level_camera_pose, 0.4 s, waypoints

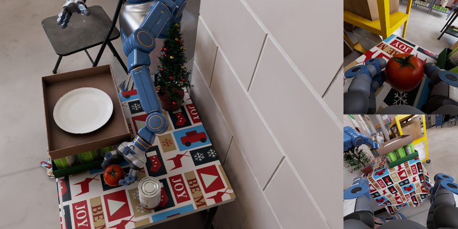R -434 930 1292, 17 18 -97, -91 40 -9, 115, tips 0 -72 116, 15 70 117, -15 70 117. L -153 988 507, -61 48 -63, -77 -17 62, 66, tips 0 52 116, 15 -35 118, -16 -38 117. Camera 1081, 3 79 61, 100 -3 0
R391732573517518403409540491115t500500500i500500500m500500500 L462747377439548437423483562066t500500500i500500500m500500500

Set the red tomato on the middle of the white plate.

L461729377439548437423482561052t500500501i500508500m501506500
